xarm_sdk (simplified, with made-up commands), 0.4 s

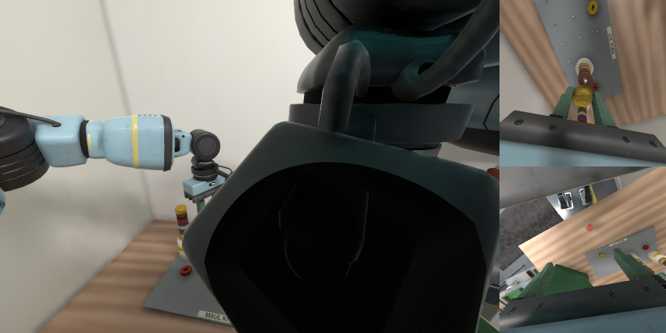R 300 14 372, 1 0 -100, 0 100 0, 110. L 535 288 224, 0 0 -100, -94 34 0, 35. Base. Camera 197 34 522, 88 34 -34, 36 -93 0
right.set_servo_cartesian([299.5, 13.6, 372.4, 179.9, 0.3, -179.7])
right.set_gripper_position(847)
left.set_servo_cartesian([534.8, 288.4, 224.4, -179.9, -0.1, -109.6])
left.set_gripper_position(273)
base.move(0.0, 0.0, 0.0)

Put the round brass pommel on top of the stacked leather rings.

right.set_servo_cartesian([335.3, 54.3, 321.9, 179.6, 10.7, -170.0])
right.set_gripper_position(642)
left.set_servo_cartesian([528.4, 271.4, 222.5, -179.8, 0.0, -109.7])
left.set_gripper_position(177)
base.move(0.0, -0.1, 0.0)
